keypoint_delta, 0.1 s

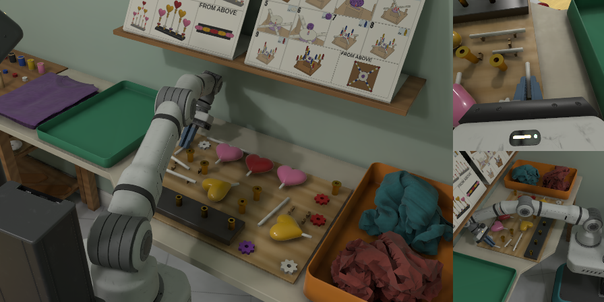R -120 880 1305, -37 74 -56, -84 0 55, 9. Base. Camera 1685, 1 57 82, 100 -2 0

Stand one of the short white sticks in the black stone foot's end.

R500496500492499504506499495
